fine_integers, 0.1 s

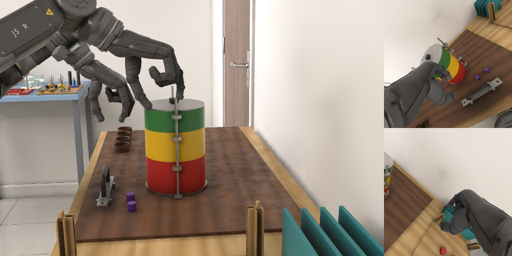R 522 -305 300, 25 4 -97, 95 17 26, 28, tips 15 17 124, 15 77 126, 7 44 74, -10 40 66, -22 39 59. L 407 1 205, 2 8 -100, -100 8 -1, 34, tips 15 -22 124, 23 -72 125, 6 -71 125, -10 -40 66, -21 -39 59. Base. Camera 494 -1174 456, 9 97 -24, 100 -9 -2
52224,-30467,29991,19015,22685,2949,2810,1490,1712,12407,1453,7675,12553,665,4369,7369,-972,4037,6579,-2156,3927,5912,40697,73,20455,-20830,22650,721,3430,1507,-2202,12416,2348,-7151,12547,597,-7114,12541,-971,-4000,6595,-2118,-3864,5908,0,0,0

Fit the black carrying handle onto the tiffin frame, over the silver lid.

52217,-30467,30047,19012,22682,2961,2849,1503,1728,12409,1455,7678,12551,666,4372,7352,-973,4036,6585,-2137,3937,5914,39332,-1756,15561,-21658,22559,245,3415,1495,-2217,12414,2359,-7207,12522,594,-7184,12537,-977,-3996,6583,-2075,-3869,5856,6,20,-1
